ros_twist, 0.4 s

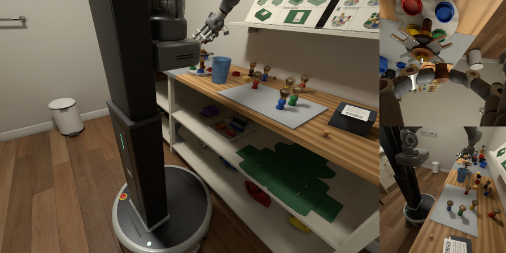R 551 310 1071, -6 57 -82, -99 -10 0, 20, tips 0 -24 157, 30 101 173, 0 19 160, -30 105 172. Base. Camera -310 -583 1226, 54 64 -55, 77 -63 3

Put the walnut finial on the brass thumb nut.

twist: {linear: {x: 0.088, y: 0.132, z: -0.009}, angular: {x: 0.38, y: 0.23, z: -0.12}}
gripper: {position: 0.006}
thumb: {thumb_x: 0.000, thumb_y: 0.000, thumb_z: 0.000}
index: {index_x: 0.000, index_y: 0.000, index_z: 0.000}
middle: {middle_x: 0.000, middle_y: 0.000, middle_z: 0.000}
ring: {ring_x: 0.000, ring_y: 0.000, ring_z: 0.000}
cmd_vel: {linear: {x: 0.000, y: 0.000}, angular: {z: 0.000}}
